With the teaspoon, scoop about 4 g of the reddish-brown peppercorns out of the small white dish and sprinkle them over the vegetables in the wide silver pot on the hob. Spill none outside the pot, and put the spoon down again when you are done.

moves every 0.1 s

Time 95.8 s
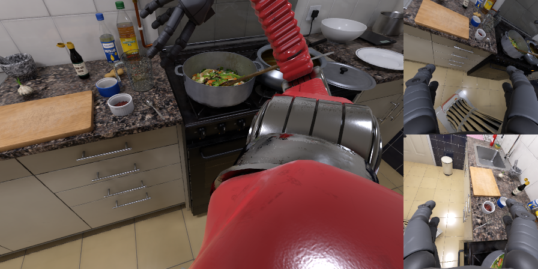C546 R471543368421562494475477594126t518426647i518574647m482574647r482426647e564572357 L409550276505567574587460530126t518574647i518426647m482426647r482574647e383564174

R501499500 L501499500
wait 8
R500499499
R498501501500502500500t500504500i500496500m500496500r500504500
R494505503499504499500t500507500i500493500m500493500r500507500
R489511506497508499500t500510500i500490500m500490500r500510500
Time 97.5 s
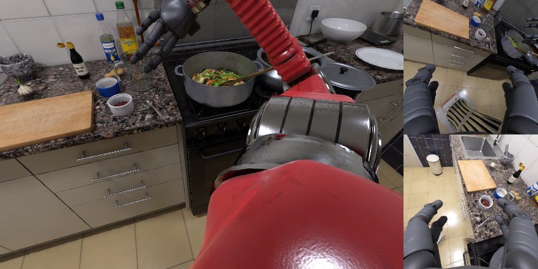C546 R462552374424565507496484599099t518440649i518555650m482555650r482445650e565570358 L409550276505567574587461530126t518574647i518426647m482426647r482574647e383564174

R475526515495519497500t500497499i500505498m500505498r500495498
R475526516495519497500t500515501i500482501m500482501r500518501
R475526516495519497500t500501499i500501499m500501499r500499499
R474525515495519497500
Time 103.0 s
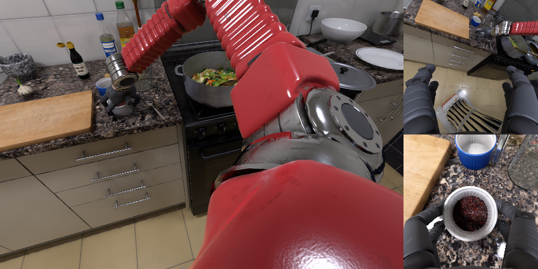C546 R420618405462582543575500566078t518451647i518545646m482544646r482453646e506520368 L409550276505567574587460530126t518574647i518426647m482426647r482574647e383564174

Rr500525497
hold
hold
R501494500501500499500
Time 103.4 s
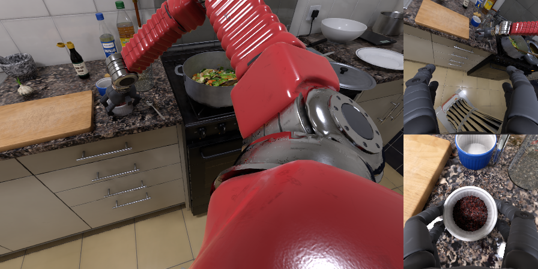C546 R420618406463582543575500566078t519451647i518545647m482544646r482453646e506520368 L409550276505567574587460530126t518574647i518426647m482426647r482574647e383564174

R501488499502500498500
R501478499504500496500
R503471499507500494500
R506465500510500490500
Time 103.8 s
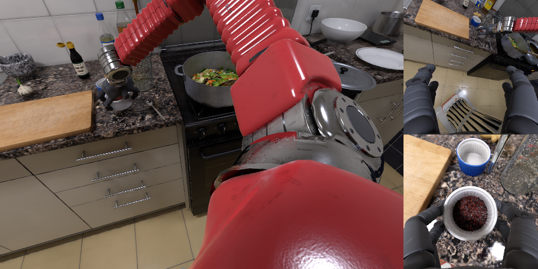C546 R421609406468581549575490565078t519451647i518545647m482544647r482453646e506515367 L409550276505567574587460530126t518574647i518426647m482426647r482574647e383564174

R509464501512500488500
R510463501513500487500
R511463501514500486500e494482491
R512464501514500485500e497488494
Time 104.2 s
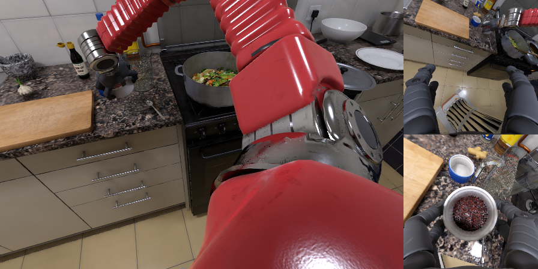C546 R425595407483575564570464561078t519451647i518545647m482544647r482453646e503505362 L409550276505567574587460530126t518574647i518426647m482426647r482574647e383564174

R512466502514501486500e497493496
R510470501514501486500e494494495
R508476500514500486500e490499496
R504485499514500486500e486507499
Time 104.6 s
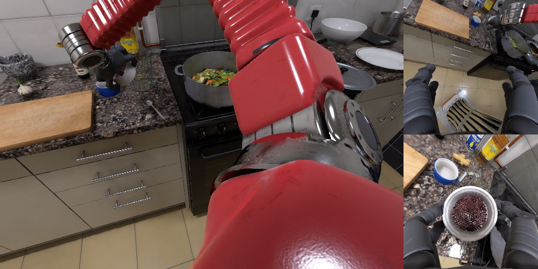C546 R429585408496565576562442553078t519451647i518545647m482544647r482453646e501503361 L409550276505567574587460530126t518574647i518426647m482426647r482574647e383564174

R502493499514500485500e481513500
R500498499514500485500e477514498
R500499499514500486500e477514497
R500499498514500486500
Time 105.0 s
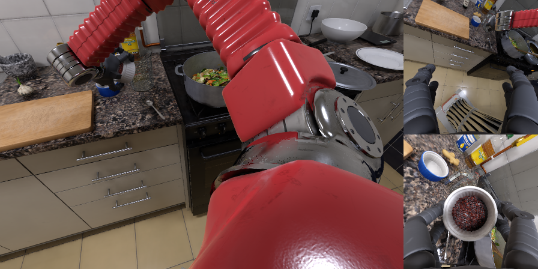C546 R430583408509546588546419537078t519451647i518545647m482544647r482453646e493508360 L409550276505567574587460530126t518574647i518426647m482426647r482574647e383564174

R500500499514500487500e477514495
R500500499513500487500e480517497
R501500499512500487500
R501499499510500490500e485511496
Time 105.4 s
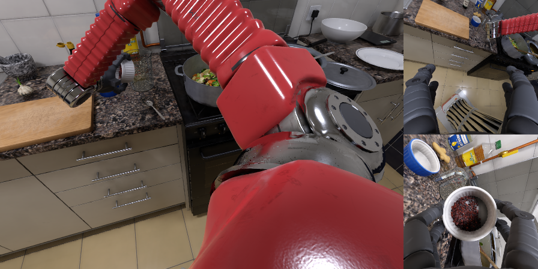C546 R429583408516527595529407522078t519451647i518545647m482544647r482453646e484514358 L409550276505567574587460530126t518574647i518426647m482426647r482574647e383564174

R502499500507500494500
R509503507e504508505
R514504513501500499500e509506507
R504500502e503502502
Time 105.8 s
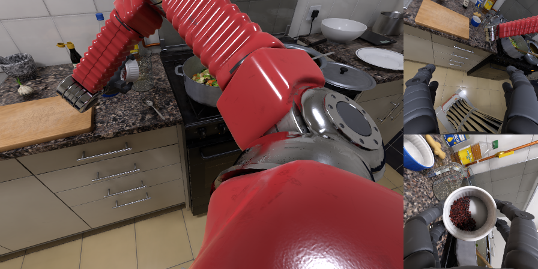C546 R433585411517522596526405518078t519451647i518545647m482544647r482453646e484517359 L409550276505567574587460530126t518574647i518426647m482426647r482574647e383564174

R490493489e493500496
R495495494e498500499
R510502508e507503505
R507501505e504502503
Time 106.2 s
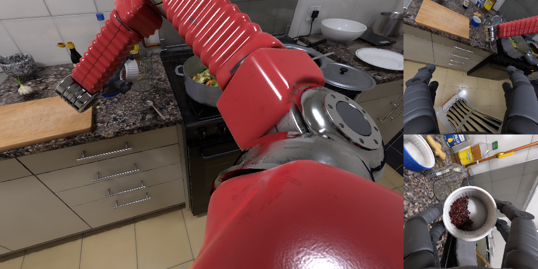C546 R433585411517523596526405518078t519451647i518545647m482544647r482453646e484517359 L409550276505567574587460530126t518574647i518426647m482426647r482574647e383564174

R491493489
R486491484499500502500
R493494491496500504500
R502497501492500508500
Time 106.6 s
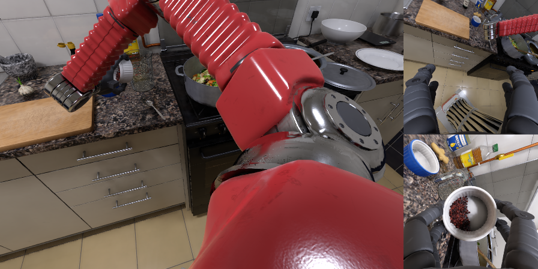C546 R429583407516527595529407521078t519451647i518545647m482544647r482453646e483517358 L409551276505567574587460530126t518574647i518426647m482426647r482574647e383564174

R504497503489500511500
R502496500488500513500
R502497500487500514500
R503497501486500514500e530500512
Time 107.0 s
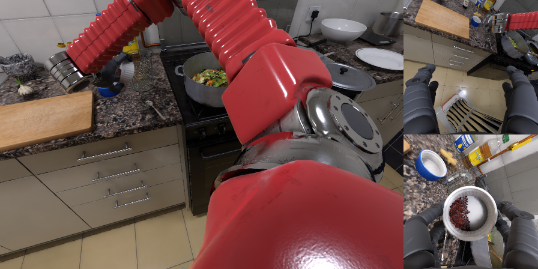C546 R429583408509546589546419537078t519451647i518545647m482544647r482453646e493514362 L409551276505567575587460530126t518574647i518426647m482426647r482574647e383564174

R504498502487500514500
R502497501487500514500e527498508
R501499500487500514500
R500505498487500514500e522498505
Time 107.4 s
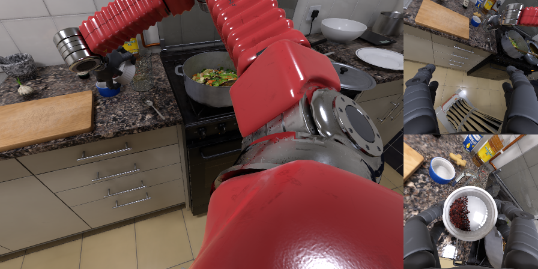C546 R429584408499562578560438550078t519451647i518545647m482544647r482453646e504514366 L409550276505567575587460530126t518574647i518426647m482426647r482574647e383564174

R500514496486500514500e518499504
R497522493486500514500e512498502
R495528490486500514500e509501502
R495532489487500514500e506503502
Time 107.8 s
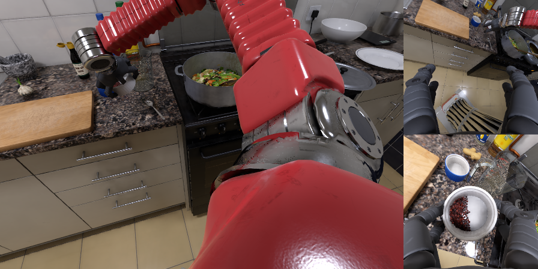C546 R427594404485575565570462560078t519451647i518545647m482544647r482453646e509514367 L409550276505567574587460530126t518574647i518426647m482426647r482574647e383564174

R495532490487500514500e505503502
R495532490486500514500e505506503
R495531490487500514500e505507503
R497527492489499512500e503509503
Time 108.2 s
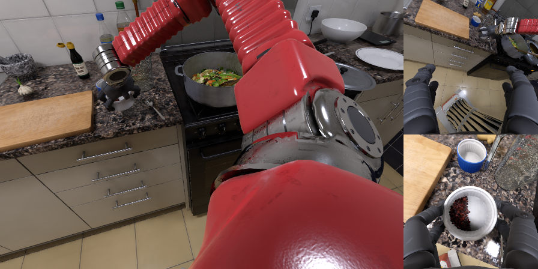C546 R424607401471581552575485565078t519451647i518545647m482544647r482453646e511516368 L409550276505567574587460530126t518574647i518426647m482426647r482574647e383564174

R499524494491499509500e503509503
R500518497494500506500e500507502
R500514499497500504500e497506501
R500510499498500502500e496503500
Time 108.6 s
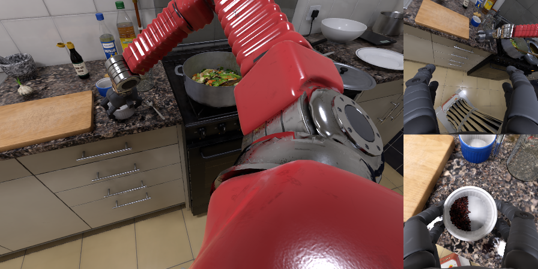C546 R423617399463582544575499566078t519451647i518545647m482544647r482453646e511519369 L409550276505567574587460530126t518574647i518426647m482426647r482574647e383564174

R501505499499500501500e496499499
R501500500
hold
hold
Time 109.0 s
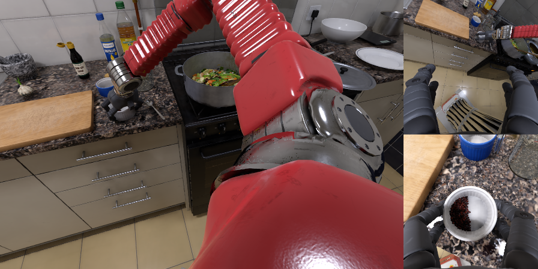C546 R423618399462582543575500566078t519451647i518545647m482544647r482453646e510518369 L409550276505567574587460530126t518574647i518426647m482426647r482574647e383564174

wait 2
Rt500507500i500487499m500487499r500515499
Rt500501500i500498500m500498500r500503500
Rt500499500i500501500m500501500r500499500
hold
Rt500499500i500501500m500501500r500499500
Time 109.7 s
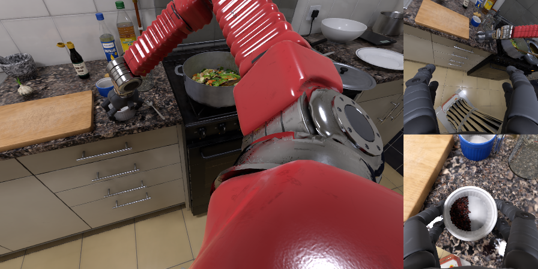C546 R423618399463582543575500566082t519449647i518547647m482546647r482452646e510518369 L409550276505567574587460530126t518574647i518426647m482426647r482574647e383564174

Rt500499500r500499500
Rt500496500i500504500m500504500r500496500
R500499499t500493500i500509500m500511500r500492500
Rt500491500i500512500m500513500r500491500
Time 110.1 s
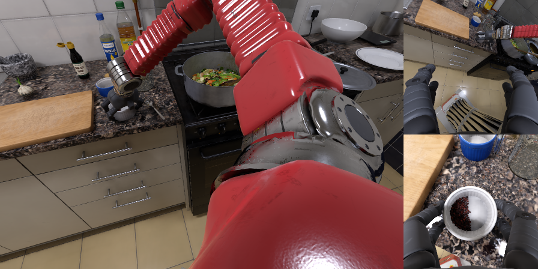C546 R423618399462582543575500566089t519445647i518551647m482550647r482448647e510518369 L409550276505567574587460530126t518574647i518426647m482426647r482574647e383564174

Rt500495500i500508500m500509500r500493500
R501498500t500499500
hold
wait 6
R501497499
